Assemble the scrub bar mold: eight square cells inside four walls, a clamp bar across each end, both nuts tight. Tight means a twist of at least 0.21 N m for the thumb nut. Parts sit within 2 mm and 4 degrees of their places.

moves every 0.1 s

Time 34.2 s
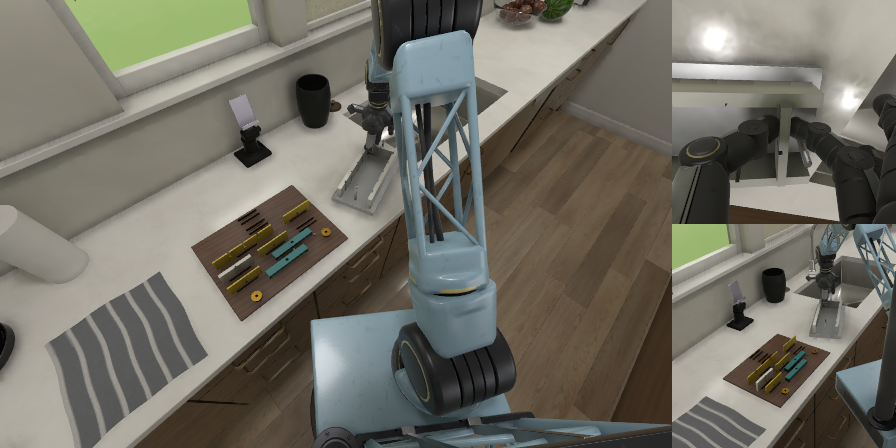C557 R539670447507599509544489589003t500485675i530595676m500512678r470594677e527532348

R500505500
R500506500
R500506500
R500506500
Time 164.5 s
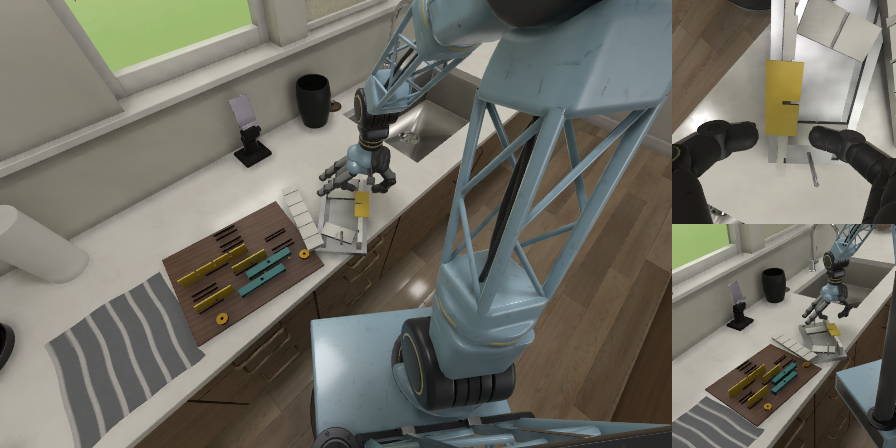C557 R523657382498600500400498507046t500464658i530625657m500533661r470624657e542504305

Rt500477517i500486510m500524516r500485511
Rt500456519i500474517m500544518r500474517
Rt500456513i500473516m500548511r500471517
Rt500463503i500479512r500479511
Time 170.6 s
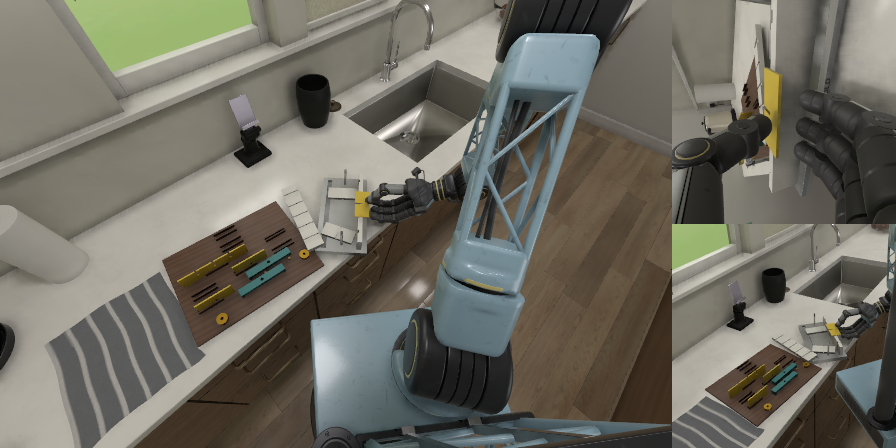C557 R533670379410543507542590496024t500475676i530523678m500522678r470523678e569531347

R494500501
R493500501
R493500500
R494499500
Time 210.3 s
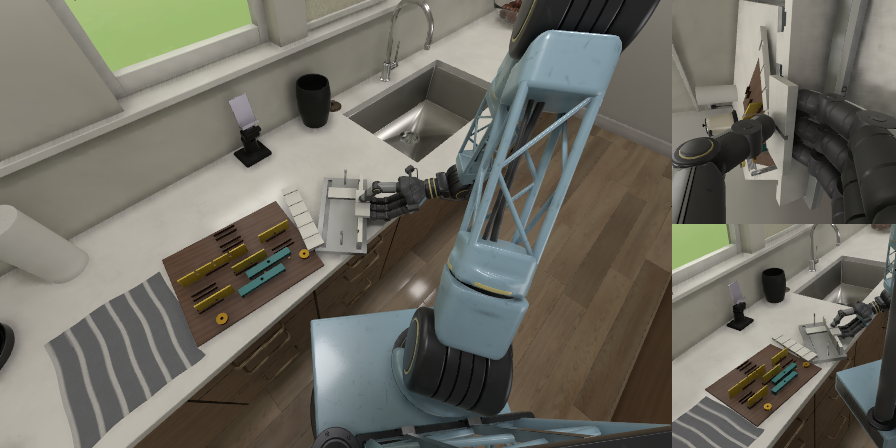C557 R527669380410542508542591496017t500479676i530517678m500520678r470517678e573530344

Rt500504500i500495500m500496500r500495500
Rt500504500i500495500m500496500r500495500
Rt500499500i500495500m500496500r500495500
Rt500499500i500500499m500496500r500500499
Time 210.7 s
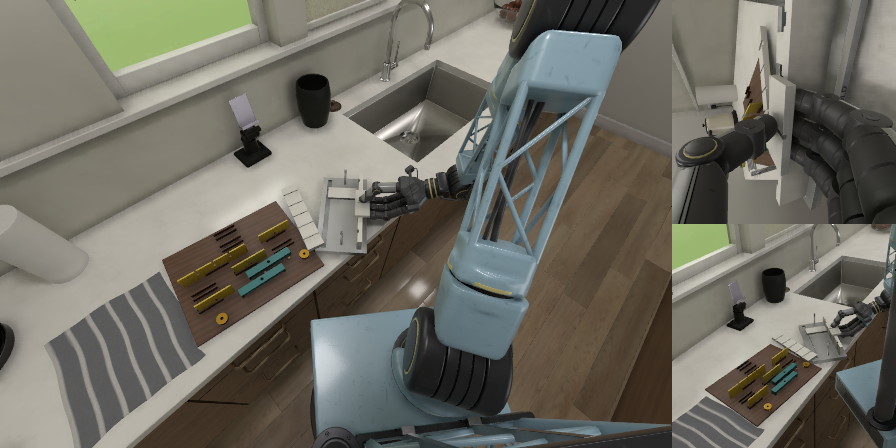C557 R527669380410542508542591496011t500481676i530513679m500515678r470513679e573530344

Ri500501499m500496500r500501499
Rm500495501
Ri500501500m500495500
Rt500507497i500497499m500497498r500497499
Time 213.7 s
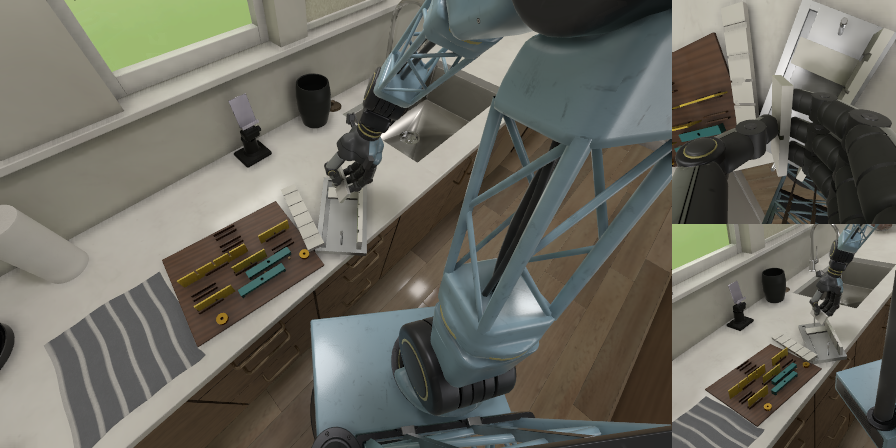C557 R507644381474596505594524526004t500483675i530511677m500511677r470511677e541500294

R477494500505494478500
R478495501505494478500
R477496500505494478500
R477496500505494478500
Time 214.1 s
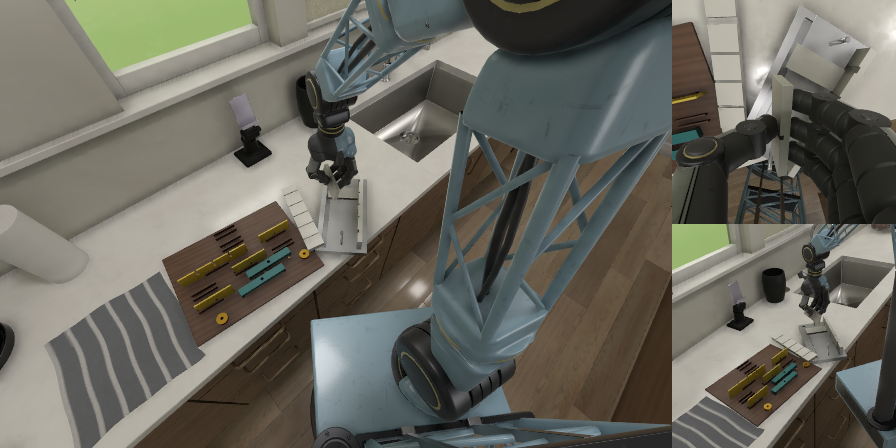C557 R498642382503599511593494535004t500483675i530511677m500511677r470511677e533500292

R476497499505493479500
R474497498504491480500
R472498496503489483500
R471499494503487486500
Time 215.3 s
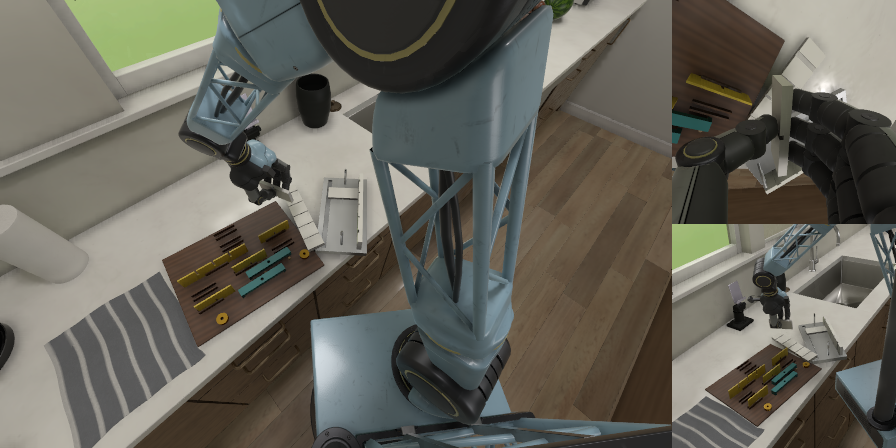C557 R457642373519593531539464585004t500483675i530511677m500511677r470511677e513505294

R461503486496476502500
R461503486496476501500t500525488i500487494r500487494
R460504487497476501500
R460504486497476502500
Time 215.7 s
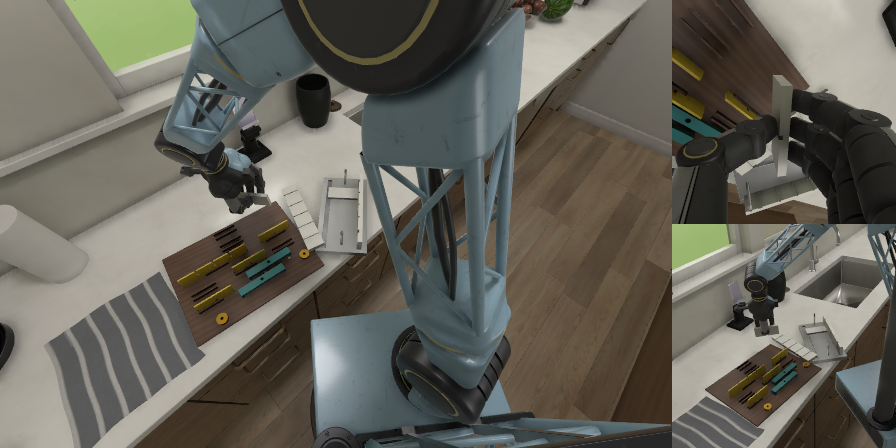C557 R440644367508595531509469595004t500483675i530510677m500510677r470510676e511506295

R460503486496476502500
R460503487496477502500
R460503488497477502500
R461504487497477502500
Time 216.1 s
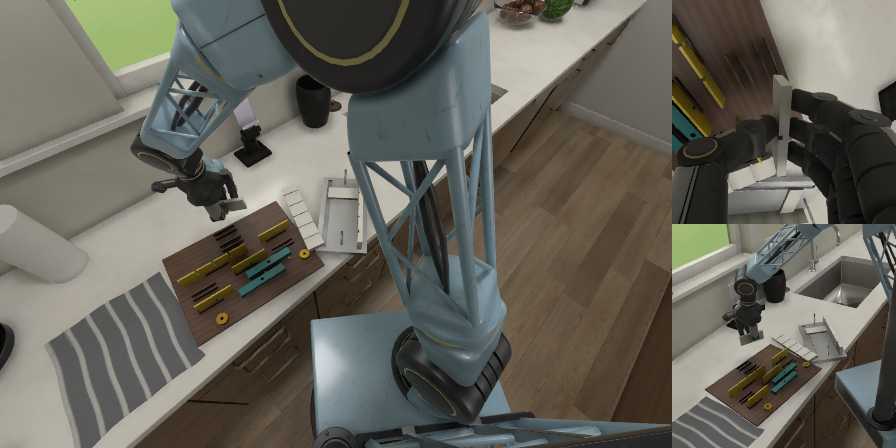C557 R424645362497596527478473594004t500483675i530510677m500510677r470510676e508508299

R464506488497478502500
R466511489497479501500
R471517491497482501500
R475523492497485501500
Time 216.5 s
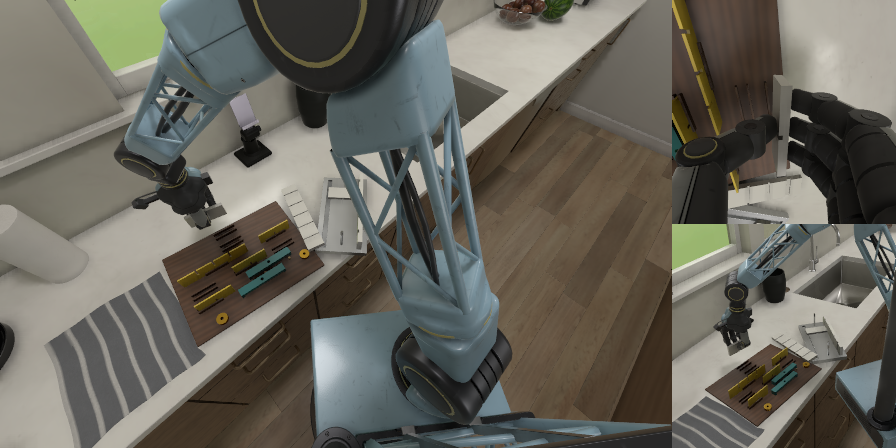C557 R410651358489597521453477585004t500483675i530510677m500510677r470510676e503513306

R481528494498489501500
R485533495499491501500
R490535497499494501500
R496534499
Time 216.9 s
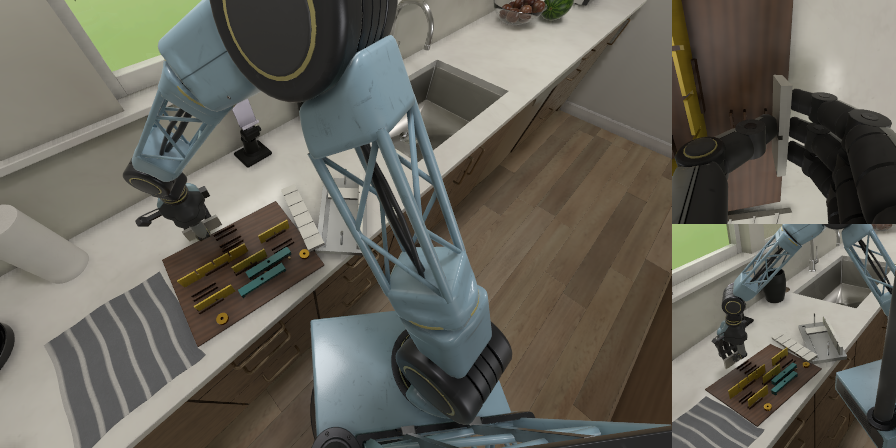C557 R404664356487598517443478580004t500483675i530510677m500510677r470510676e496519313

R500526500
R501515499
R501505500
R501501500
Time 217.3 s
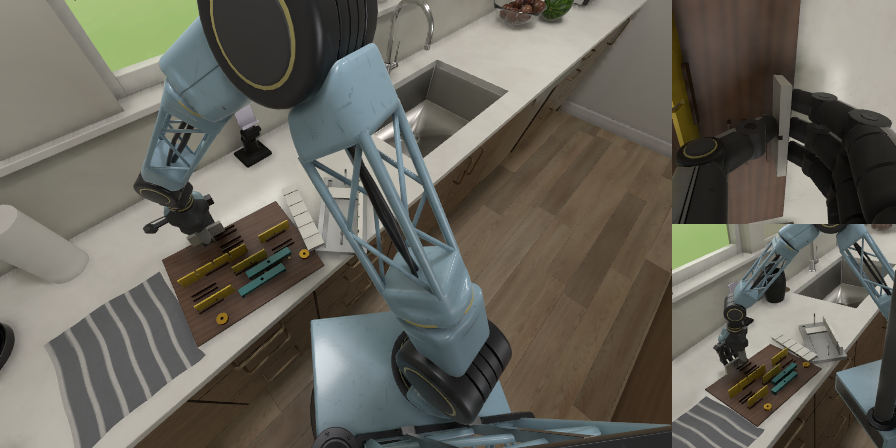C557 R404670356486598517444478580004t500483675i530510677m500510677r470510676e492522315

hold
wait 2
R500500500
R499502501499500500500
R499504502498500499500
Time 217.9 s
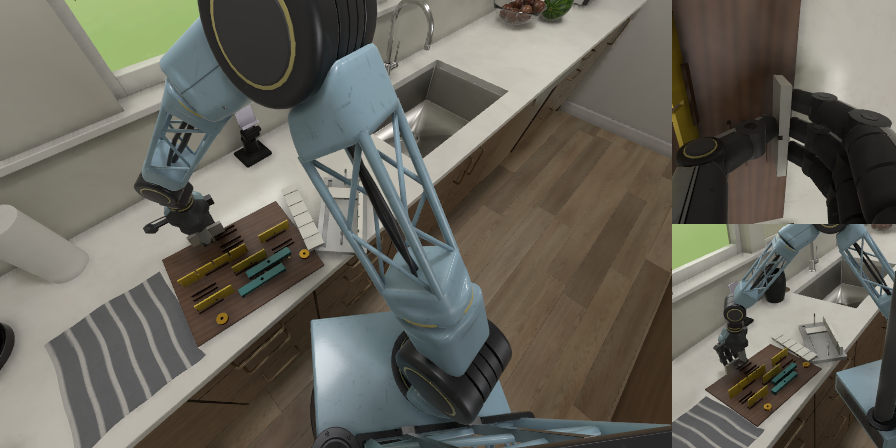C557 R404670356486598517444479580004t500483675i530510677m500510677r470510676e492522315

R500506502
R500506501
R500506499
R500505500
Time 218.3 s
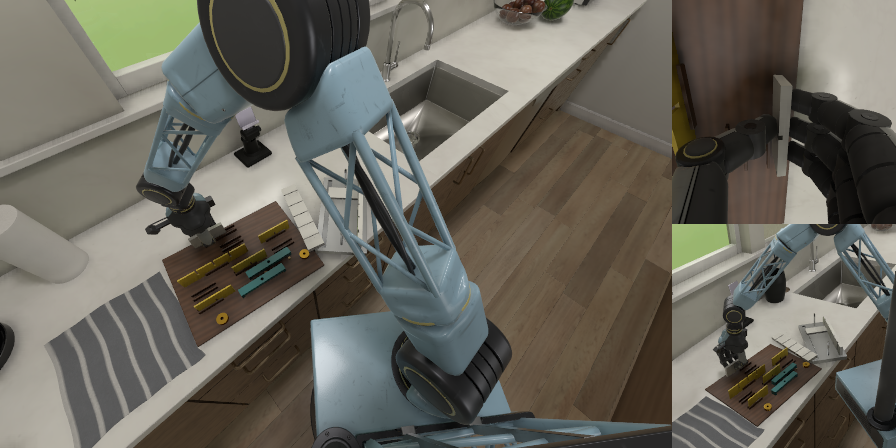C557 R404673356487598515443480580004t500483675i530510677m500510677r470510676e491524317

R500506500
R500506500
R500506500
R501506500
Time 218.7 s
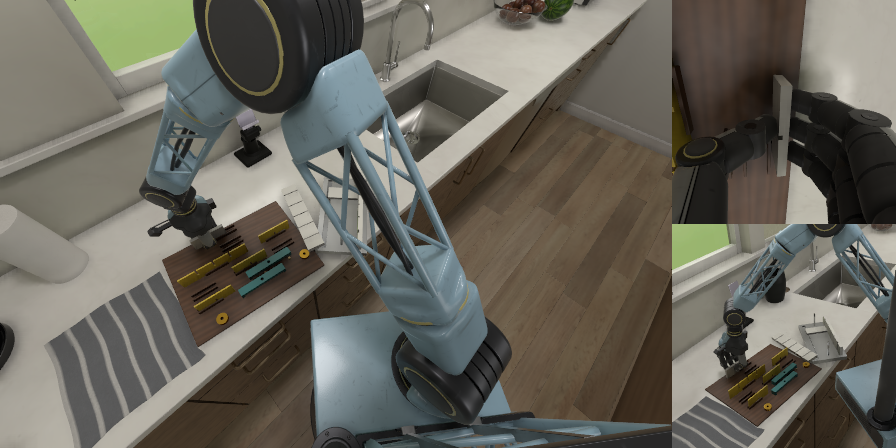C557 R404676357487598516443480580004t500483675i530510677m500510677r470510676e489525317

R501504500
R500499500
R500500500
hold
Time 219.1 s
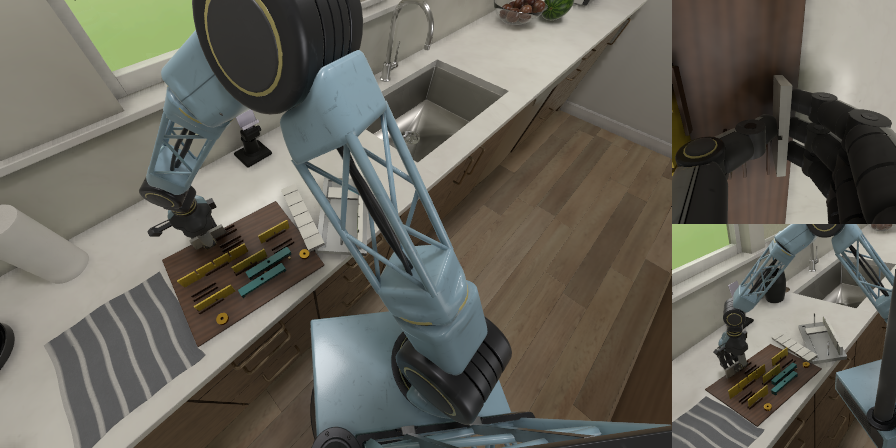C557 R404676357487598516443480580004t500483675i530510677m500510677r470510676e489525317

R501500500
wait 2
Rt500519492i500490496m500491497r500491497
Rt500507498i500497499m500497499r500497499
Rt500499500i500501500m500501500r500501500
hold
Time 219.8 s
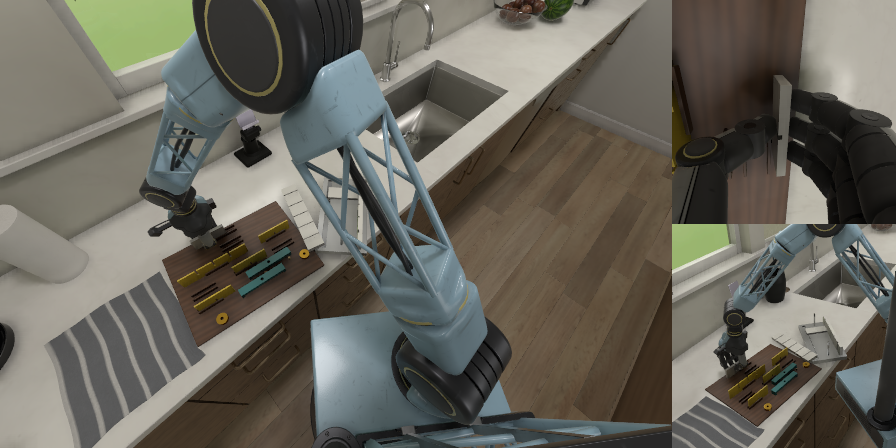C557 R404675357487598516443480580006t500482676i530511677m500511677r470511677e489525317

Ri500501500m500501500r500501500
Rt500500499
Rt500497500i500503500m500503500r500503500
Rt500493500i500509500m500509500r500509500
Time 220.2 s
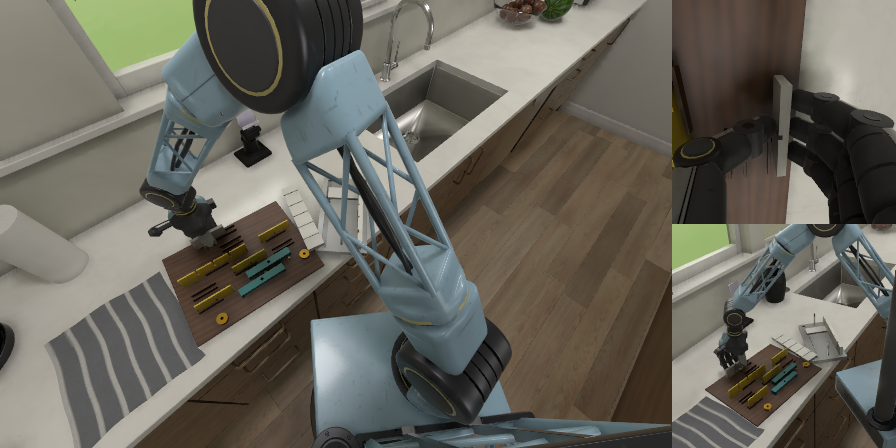C557 R404676357487598516443480580009t500480675i530513677m500513677r470513677e489525318

Rt500492500i500509500m500510500r500510500
Rt500495500i500507501r500507501
Rt500499500m500504501
Rt500501500r500501501
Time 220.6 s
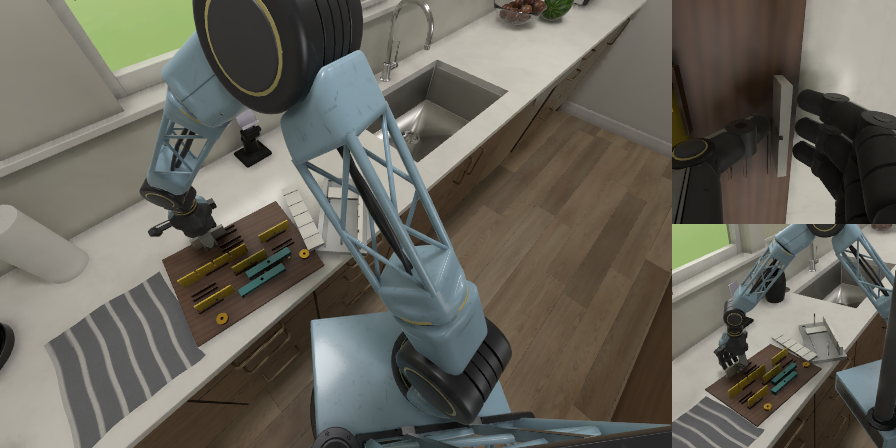C557 R404676357487598516443480580025t500474675i530522678m500523678r470522678e489525318

Rr500501501
Ri500501500
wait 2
R501493500
R501485500
R501472499
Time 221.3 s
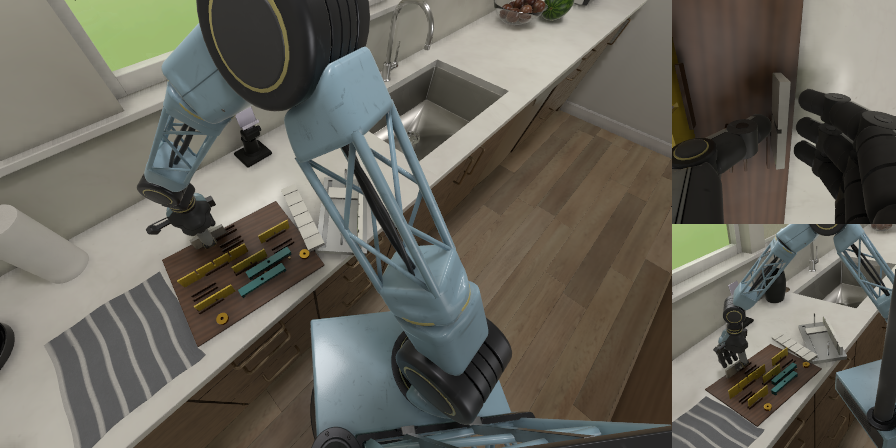C557 R404672357487598516443480580025t500475675i530523678m500523678r470523678e490524317

R500465499
R500468500
R500479501
R500491500
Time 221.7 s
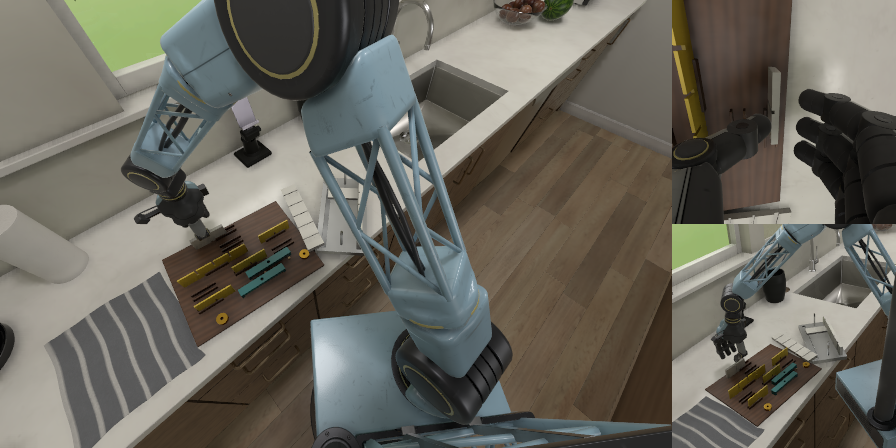C557 R404661357487598516444480580025t500475675i530523678m500523678r470523678e496519314

hold
hold
hold
Rt500500501r500501500
Rt500491504i500514504m500510503r500514504
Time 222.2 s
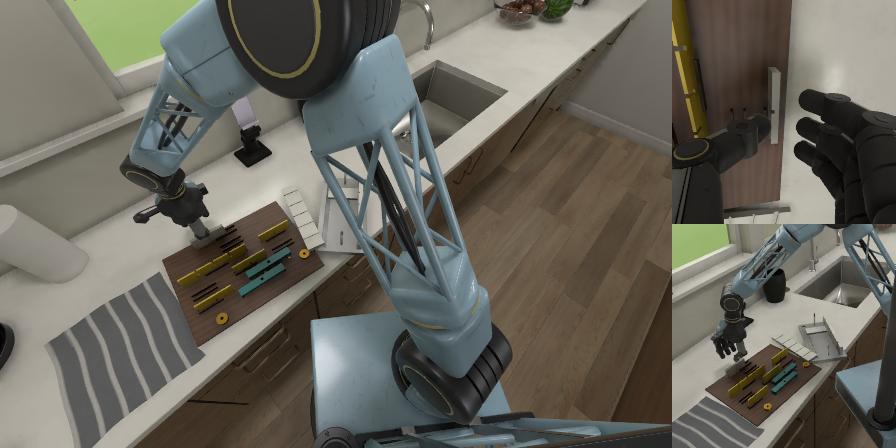C557 R404661357487598516444480580025t500475676i530523678m500523678r470523678e496519313

Rt500469508i500547505m500531506r500547505
Rt500447504i500577494m500552503r500577493
R500499500t500441497i500584478m500553498r500583477
Rt500459494i500560474m500541494r500559474
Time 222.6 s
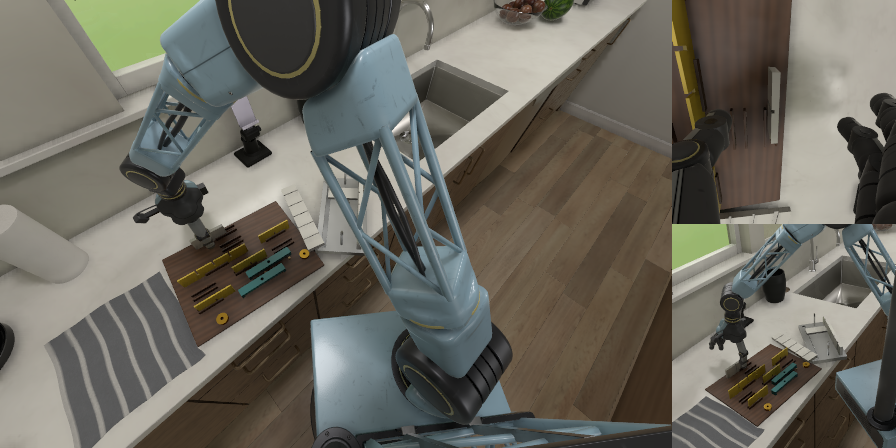C557 R404660357487598516444480580128t500424681i530605672m500575682r470604671e496519313

Rt500477494
Rt500488495i500512490r500513490
Rt500493497r500505497
Rt500498498m500499499r500503498
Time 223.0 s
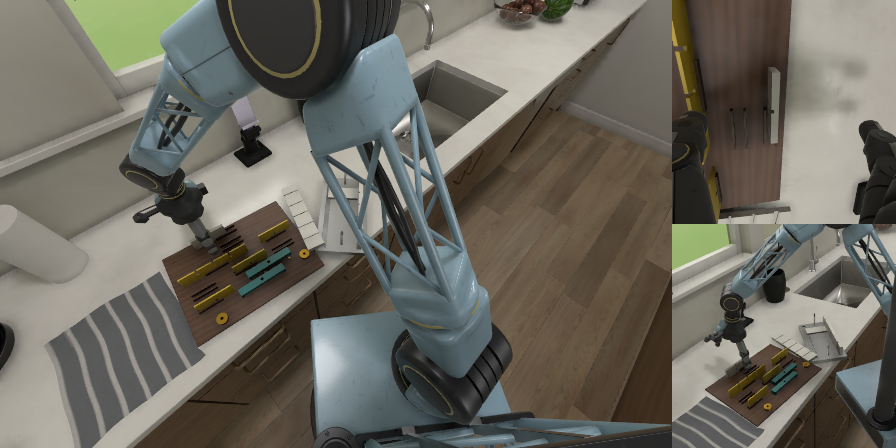C557 R404660357487598516444480580152t500408676i530624657m500590678r470624657e496519313

R502499501499499499500t500504500m500495500
R505497502499497498500t500508500m500492500
R511491506497493497500t500510500m500491500
R517486509496487495500t500511499m500490499
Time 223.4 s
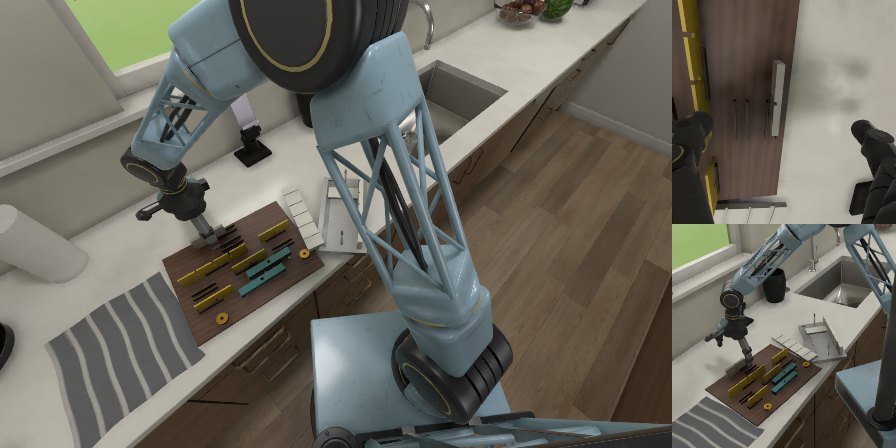C557 R407658358489599512438484576140t500417676i530624657m500580679r470625657e499519315

R525483514495482494500t500509499m500490499
R531483516495478493500t500507500m500489500
R534484517495476493500t500506500m500489500
R536486517496474494500t500506500m500489500
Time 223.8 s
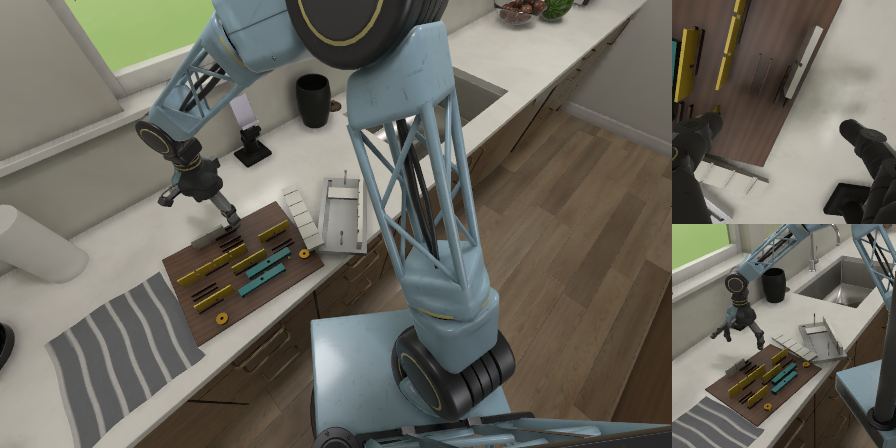C557 R419652364496600504416495554118t500426676i530624657m500567678r470625657e508518321

R537490517497473495500t500507500m500488500
R538492518498473496500t500508500m500488500
R539495518499473498500t500508499m500488500
R539497519499472499500t500508500m500488500
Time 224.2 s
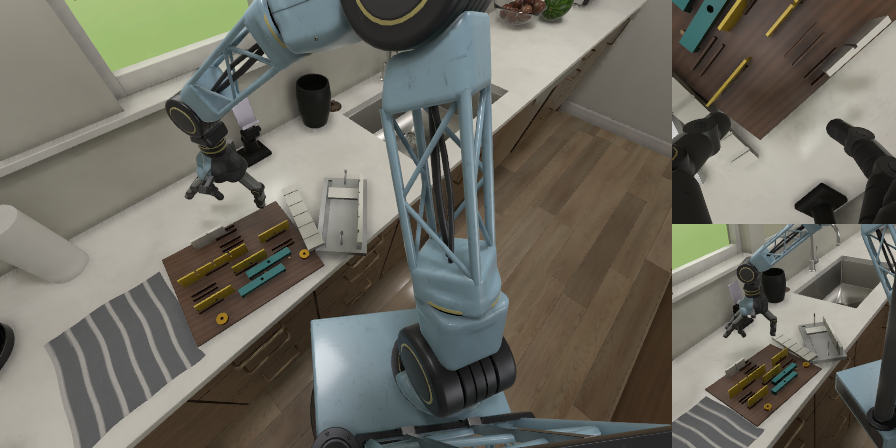C557 R435649371499600500402499518096t500434676i530624657m500553678r470625657e520516325

R540498518500472499500t500509500m500488496e531498509
R540499518500472499500t500509500m500488490e531499508
R540501519500472499500t500510500m500489486
R540502518500472499500t500510500m500496493
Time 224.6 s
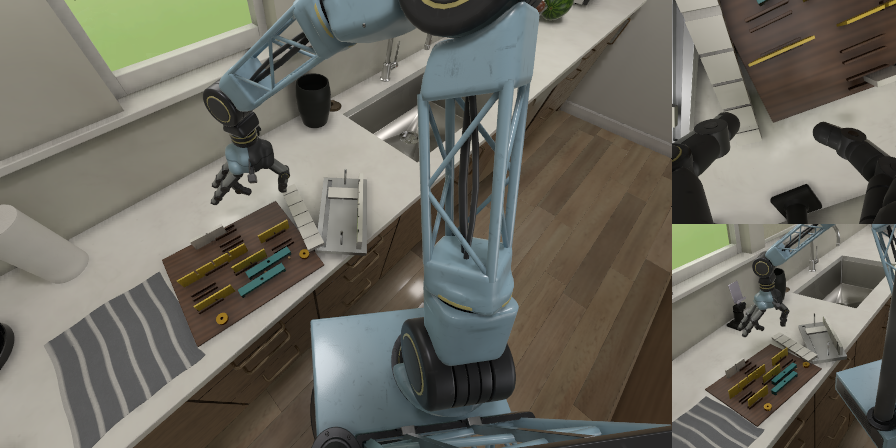C557 R451649378500600500403500477071t500444676i530624657m500538667r470625657e532515327

R539502519500472499500t500509499m500497493
R539502518500472500500t500510494m500497494
R540504518500472500500t500511490
R540504519500472499500t500511485m500499497
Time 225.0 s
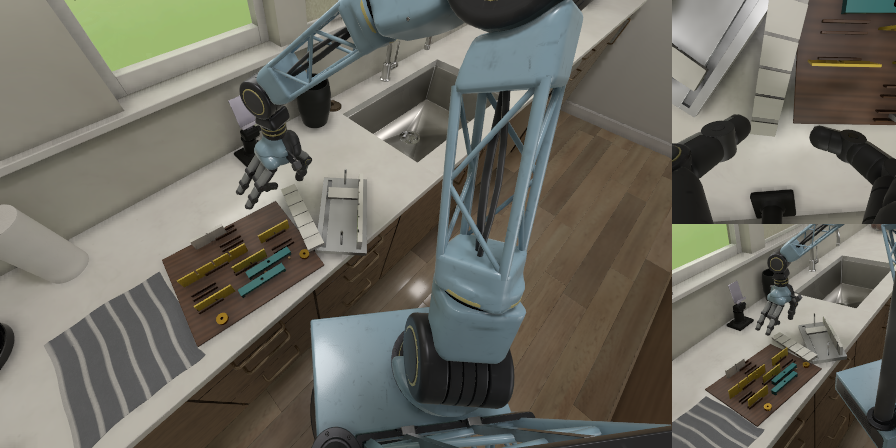C557 R467650385500600500419500441055t500456670i530624657m500534660r470625657e544515329

R539505519500472499500t500510490m500497499
R539505519500472499500t500510498i500495504m500489496r500495504
R540505518500472499500t500498501i500501500m500501500r500500499
R539505518501472499500t500499497m500503501r500501499
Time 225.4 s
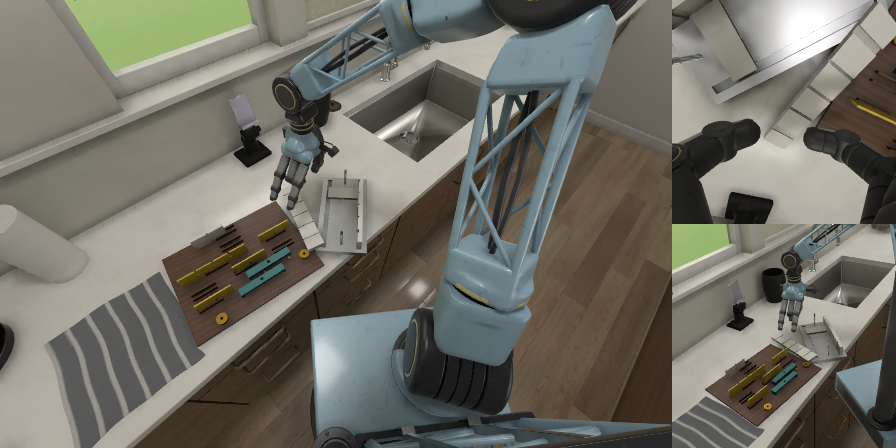C557 R483652392501600500449500414042t500464663i530623658m500530659r470622659e556517332

R536508517501474499500t500498495
R534511515500477499500
R529516513500480499500
R525520511500483500500
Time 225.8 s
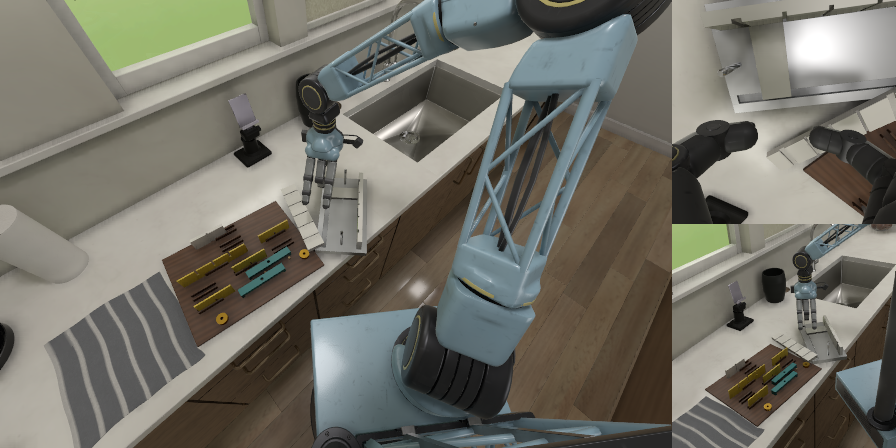C557 R496657398501600500479501402047t500464658i530625656m500534660r470625656e567521335

R520524508500486500500e517515515
R516526508501489500500e513515516
R509527505501493499500
R503526501
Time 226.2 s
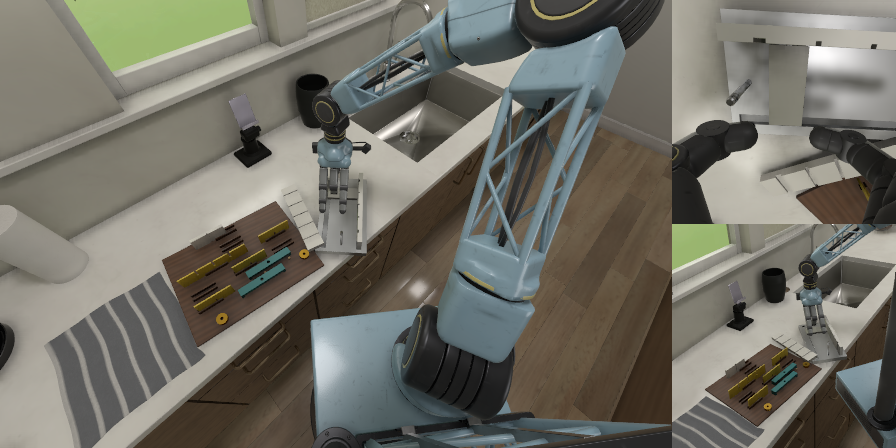C557 R502668400502600501493501400047t500463658i530625657m500534660r470625656e572527341

R499519500500500500500
R499510500
R501503500
hold
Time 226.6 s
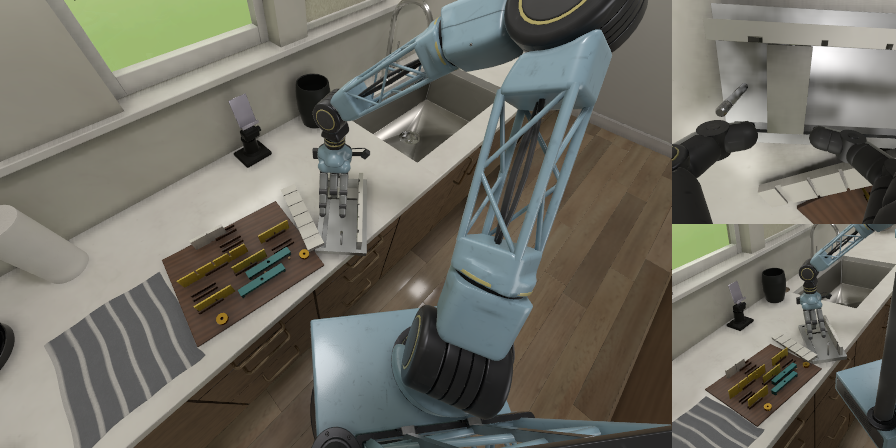C557 R502672400501600501492501400047t500463658i530625657m500534660r470625656e572530344

hold
hold
R500503500
R501506500
R501512499499499500500
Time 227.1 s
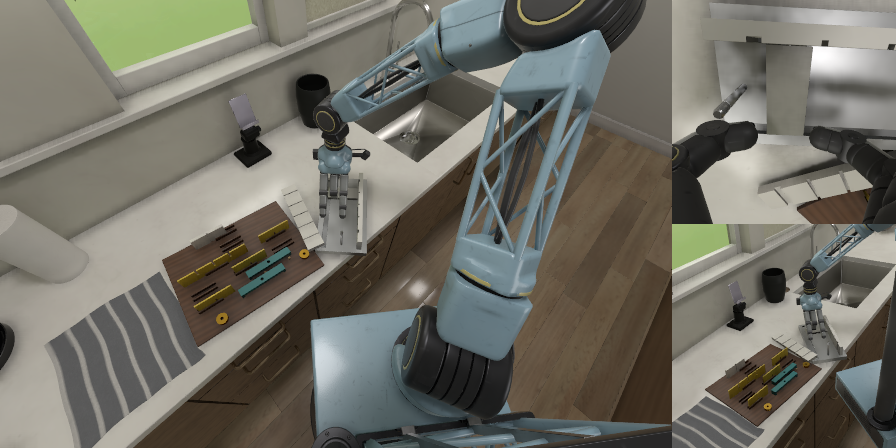C557 R502673400501600501492501400047t500463658i530625657m500534660r470625656e572530345

R501516499498499501500
R501515499498499501500
R502510500
hold
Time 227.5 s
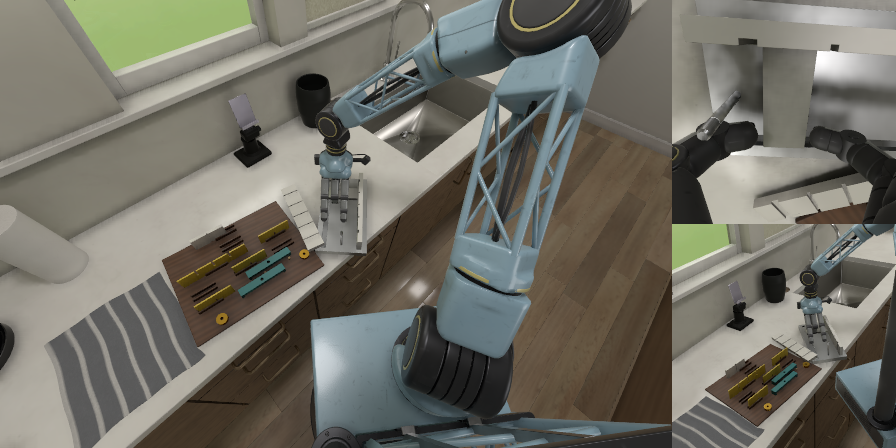C557 R503678400500600498494498400047t500463658i530625657m500534660r470625656e572533348

R500501499
hold
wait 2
R500501500
R500504500
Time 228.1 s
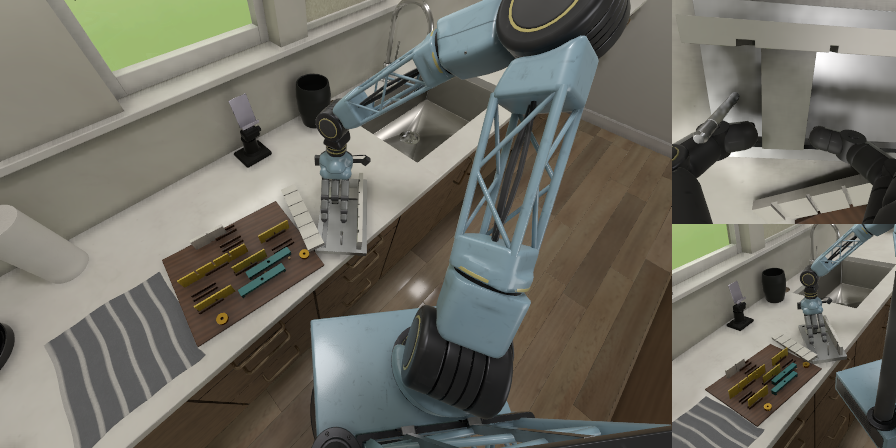C557 R503679400500600499494499400047t500463658i530625657m500534660r470625656e572533348

R500506500
R500506500499500500500
R500506500
R500506500500500500500
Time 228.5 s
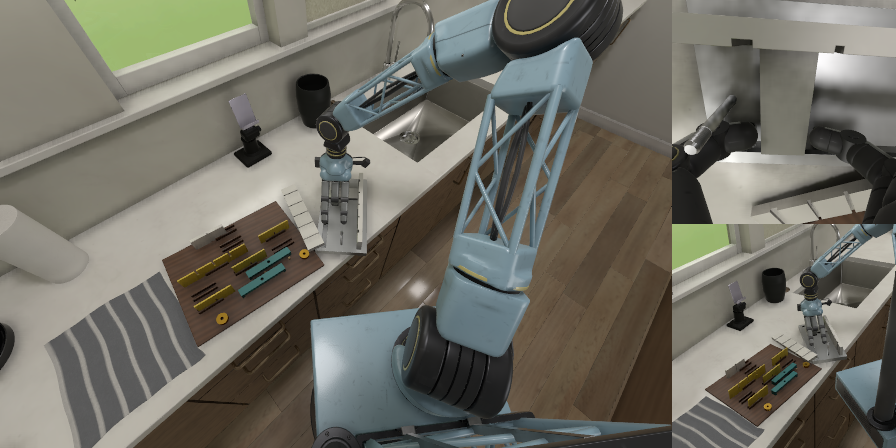C557 R503681400500600498494498400047t500463658i530625657m500534660r470625656e572535350

R500505500
R500500500
hold
hold
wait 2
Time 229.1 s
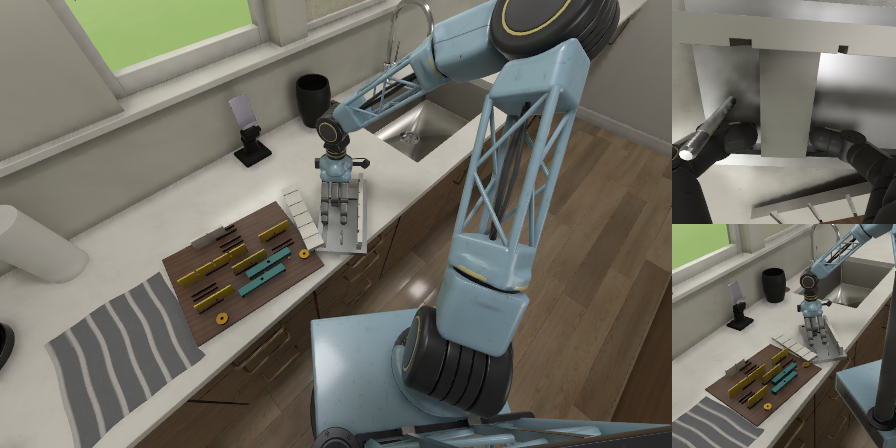C557 R502682400500600498494498400047t500463658i530625657m500534660r470625656e572535350

hold
Rm500499500
Rt500503500m500496500
Rt500507500m500493500
Rt500510500m500490500
Rt500503500m500499500
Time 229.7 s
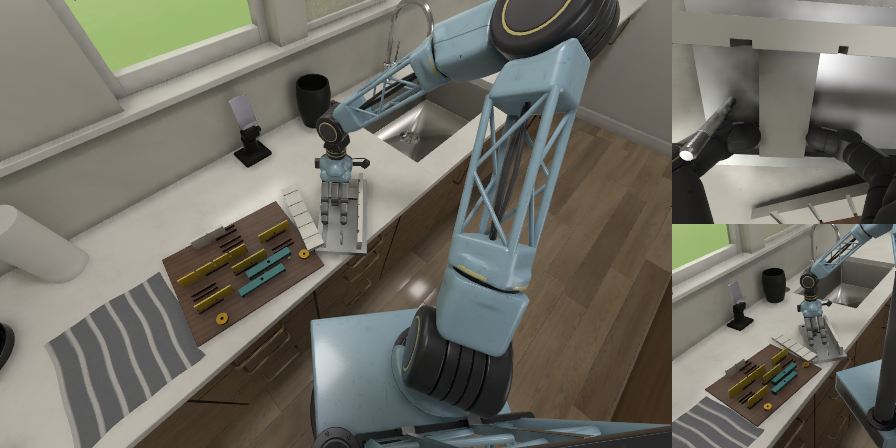C557 R503682400500600498494498400040t500468659i530625657m500530661r470625656e572535350

Rt500502499i500498502m500497498r500498502
Rt500503498i500493506m500494497r500493506
R500500499m500493497r500493506
Rt500504498i500493506r500492506
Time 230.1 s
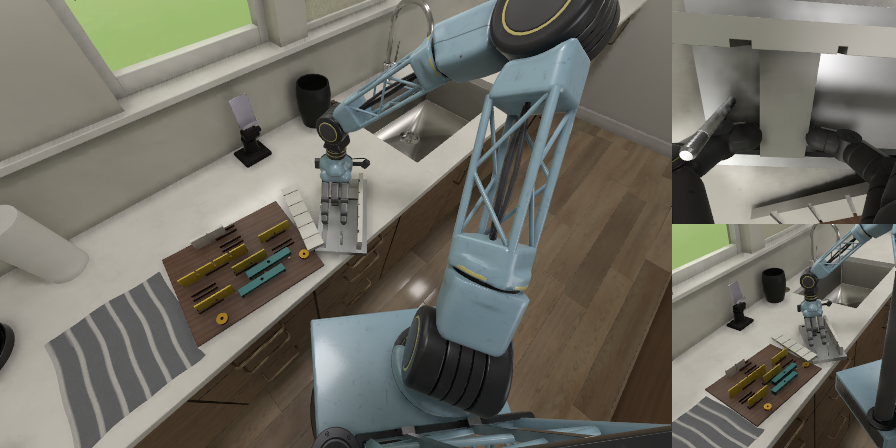C557 R503682400500600498494498400040t500468658i530619662m500530660r470619662e572535350

Ri500492506r500492506
Ri500492506r500492506
Ri500492506r500492505
Ri500492505r500492505
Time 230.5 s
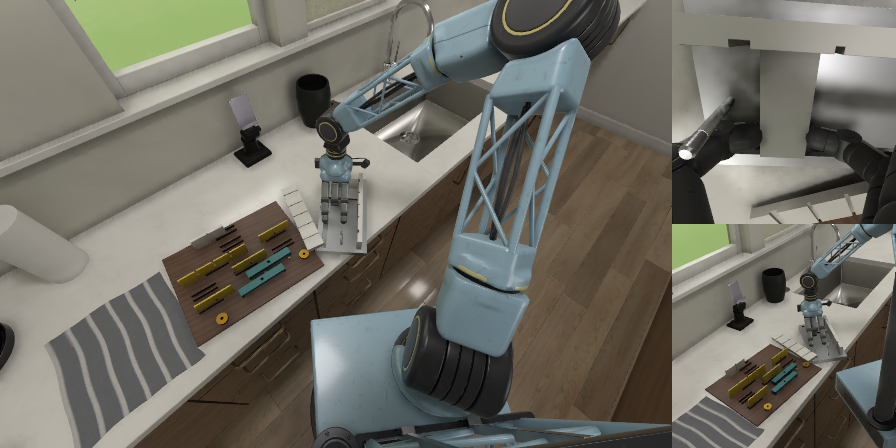C557 R503682400501600497494498400039t500468658i530614666m500531660r470611667e572535350

R500499501i500492505r500492505
R500497501i500492505r500492505
R500495501i500492505r500492505
R500494500i500492505r500492505
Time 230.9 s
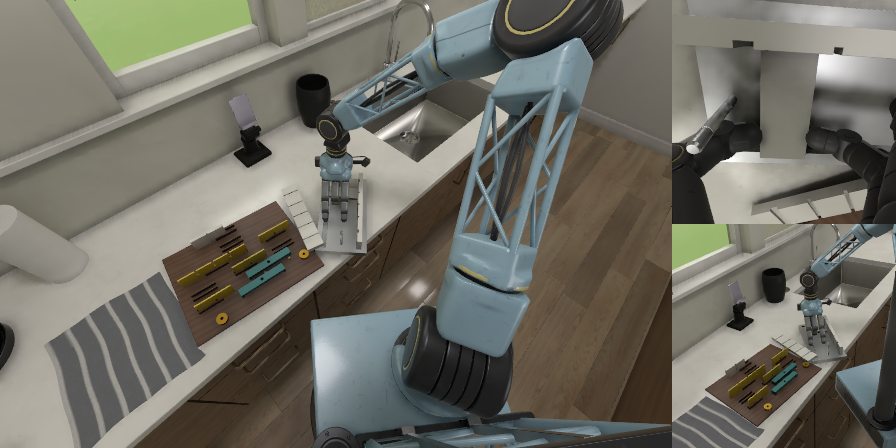C557 R503680400500600497494497400038t500468658i530606671m500530660r470604672e572535350

R499493500i500492504r500492504
R499493500t500504499i500494503m500496499
R500496500t500503500i500495502m500497500
Rt500499501i500524483m500501502r500527482
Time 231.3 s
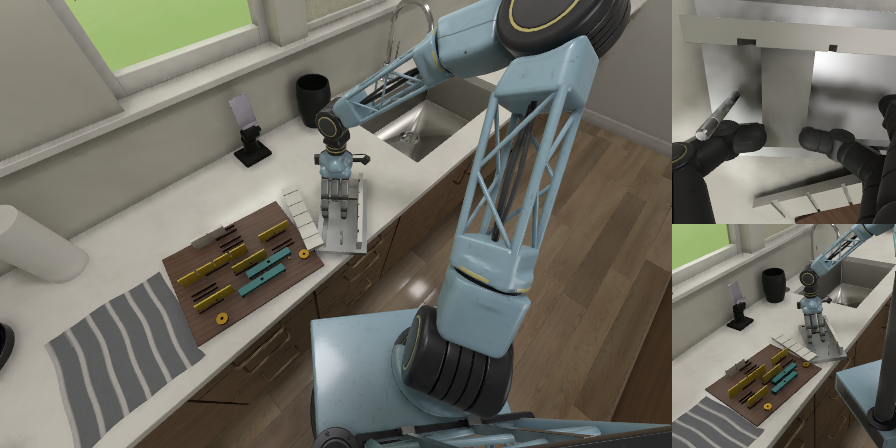C557 R503678400500600498494498400028t500472657i530599674m500523658r470597675e572533348

Rt500502501m500499502
Rt500500501i500522485m500500501
Ri500509493m500500501
R500499500498499500500t500503500m500497500
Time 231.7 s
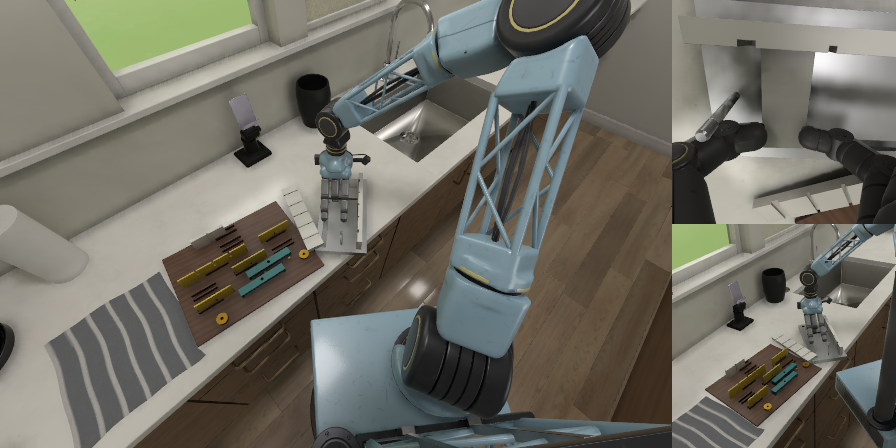C557 R503678400500600498494498400028t500472658i530625657m500524660r470624658e572533348

R500498500496499500500t500505500m500495500
Rt500505500
R500500500498500501500t500504500m500496500
Rt500503500
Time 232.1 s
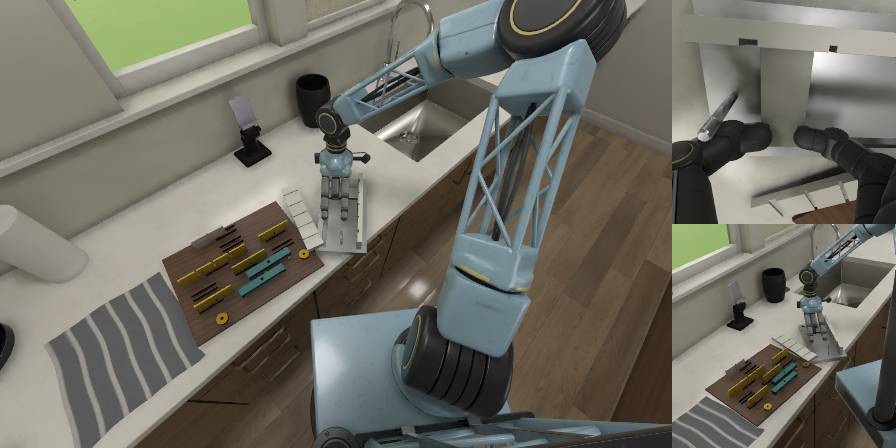C557 R503678400500600494495494400018t500477658i530625657m500519660r470624657e574535350

R500500500500500500500t500503500
Rt500500499i500499501m500498499
Rt500499500i500499500m500499500
Rt500499500
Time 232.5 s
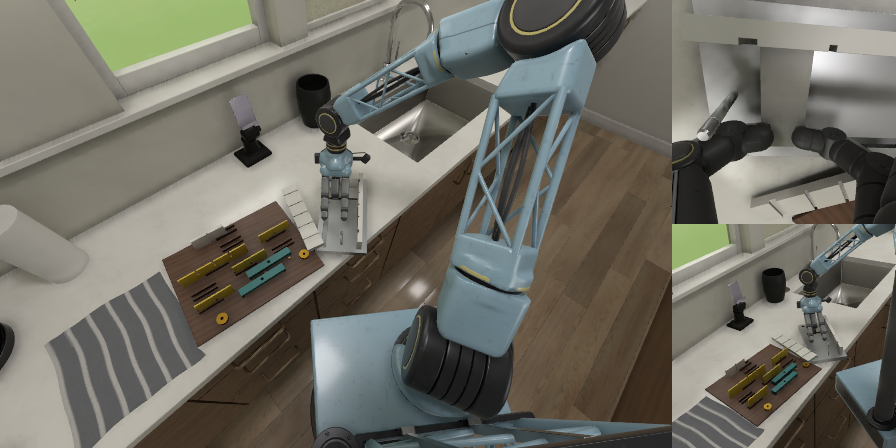C557 R502678400500600494495494400016t500478658i530623658m500517660r470624657e574535350

R500503501t500502499i500499501m500497499r500499501
R500505500t500502500i500503497m500500501r500500499
R500507500i500503497m500501500
R501506500i500504496m500502501
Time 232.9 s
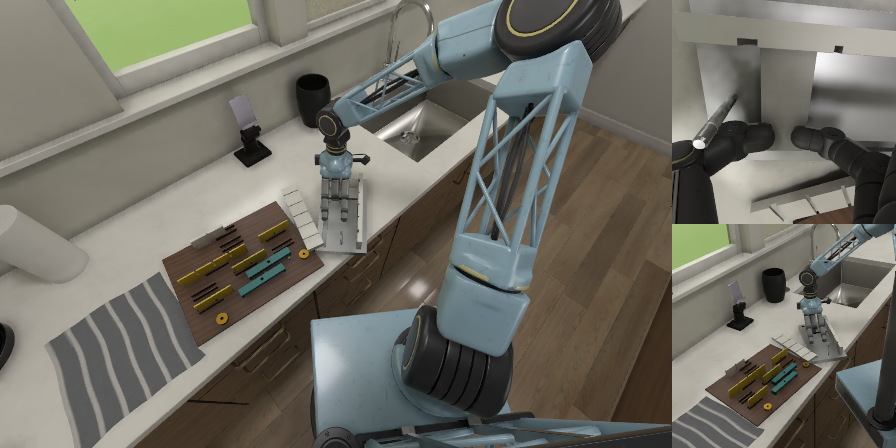C557 R502680400500600494495494400014t500480657i530620661m500517660r470621660e573536350

R500504500i500505496r500505496
R500499499t500500501i500503497r500505496
R500499499i500504496
Rt500500502
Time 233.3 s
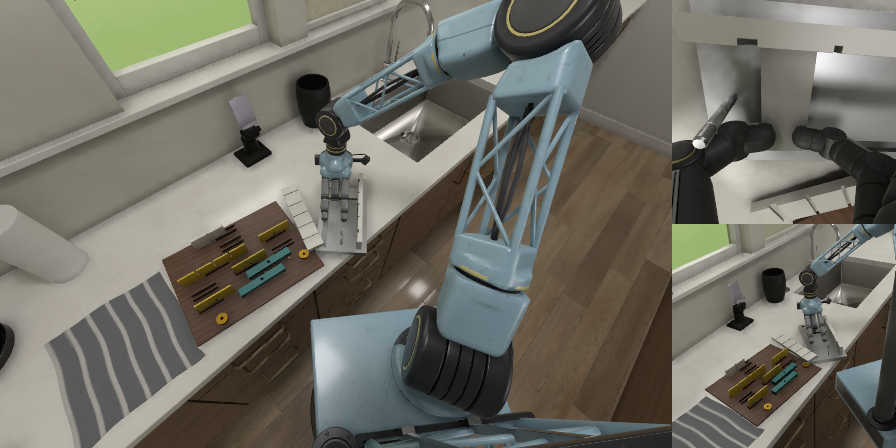C557 R502680400500600494495494400014t500480658i530624658m500518660r470624657e573536351

Rt500500501
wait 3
R499501500
R497501500
R494501500
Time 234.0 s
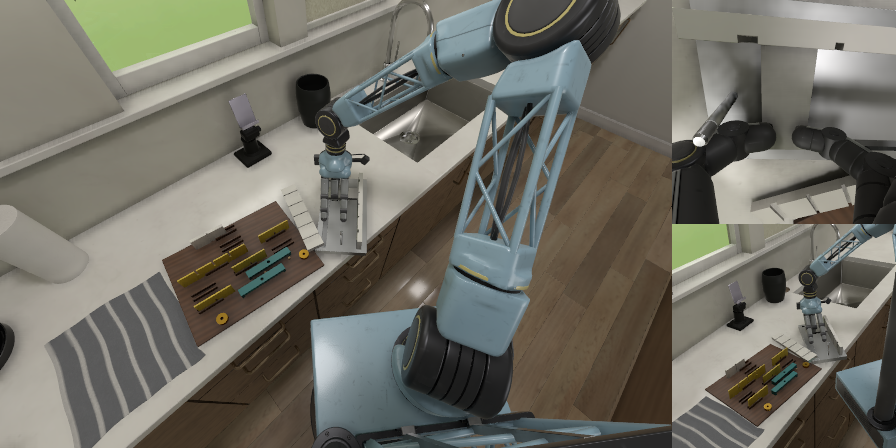C557 R502679400500600494495494400014t500480658i530625656m500518660r470625657e573536351

R492501500
R491501500
R492501500
R492501500
